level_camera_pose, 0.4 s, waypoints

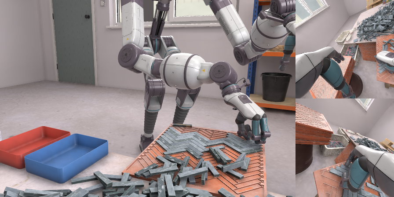R 346 342 801, 8 99 -8, 30 -10 -95, 13, tips 24 35 133, 26 81 135, 9 54 93. L 522 110 889, 0 100 0, -30 0 96, 119, tips 21 14 152, 30 -130 154, 6 -130 154. Camera 357, 0 23 97, 100 0 0
R586586450508599492530490405013t500500500i500500500m500500500 L631527472500600500470500596119t500500500i500500500m500500500

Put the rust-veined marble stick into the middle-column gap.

R583581453508599492526490404013
